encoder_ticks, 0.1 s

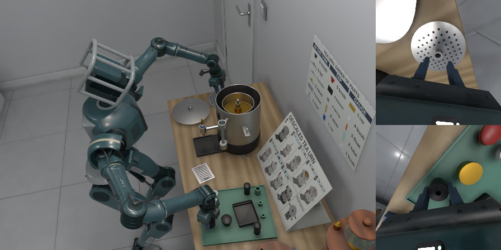R joints 103 66 -124 101 -89 67 -118, 434 -368 28, 0 0 -100, 48 88 0, 43. L joints 100 65 -117 81 100 -64 -17, 511 436 55, 15 -8 -98, 50 87 1, 44. Torso joints 332. Base. Camera 518 -1146 1432, -10 69 -71, 99 2 -11
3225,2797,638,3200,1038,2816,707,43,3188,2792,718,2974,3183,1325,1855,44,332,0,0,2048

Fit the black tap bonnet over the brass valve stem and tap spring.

3233,2801,641,3204,1041,2826,707,33,3188,2793,718,2975,3183,1325,1855,44,332,0,0,2048
